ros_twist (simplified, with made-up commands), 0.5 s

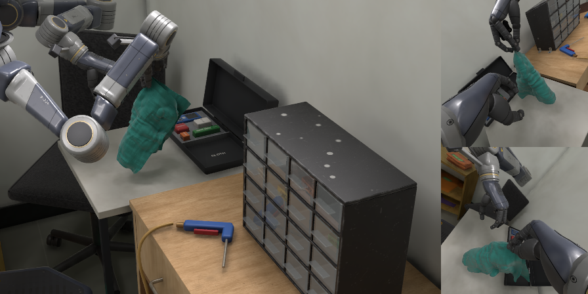R 453 -127 259, -3 13 -99, -1 99 13, 0, tips 13 48 123, 24 47 125, 6 62 124, -10 43 56, -22 42 51. L 360 -33 180, 17 -22 -96, -95 22 -21, 40, tips 15 -19 125, 24 -74 126, 6 -74 126, -10 -40 66, -22 -39 59. Base. Camera 314 -1838 996, 17 86 -48, 98 -19 0

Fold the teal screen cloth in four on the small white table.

right_twist: {linear: {x: -0.091, y: -0.006, z: -0.010}, angular: {x: 0.01, y: -0.05, z: 0.19}}
right_gripper: {position: 0.000}
right_thumb: {thumb_x: 0.000, thumb_y: 0.000, thumb_z: 0.000}
right_index: {index_x: 0.000, index_y: 0.000, index_z: 0.000}
right_middle: {middle_x: 0.000, middle_y: 0.000, middle_z: 0.000}
right_ring: {ring_x: 0.000, ring_y: 0.000, ring_z: 0.000}
right_little: {little_x: 0.000, little_y: 0.000, little_z: 0.000}
left_twist: {linear: {x: -0.032, y: 0.085, z: -0.098}, angular: {x: 0.27, y: 0.09, z: -0.66}}
left_gripper: {position: 0.040}
left_thumb: {thumb_x: 0.000, thumb_y: 0.000, thumb_z: 0.000}
left_index: {index_x: 0.000, index_y: 0.000, index_z: 0.000}
left_middle: {middle_x: 0.000, middle_y: 0.000, middle_z: 0.000}
left_ring: {ring_x: 0.000, ring_y: 0.000, ring_z: 0.000}
left_little: {little_x: 0.000, little_y: 0.000, little_z: 0.000}
cmd_vel: {linear: {x: 0.000, y: 0.000}, angular: {z: 0.000}}
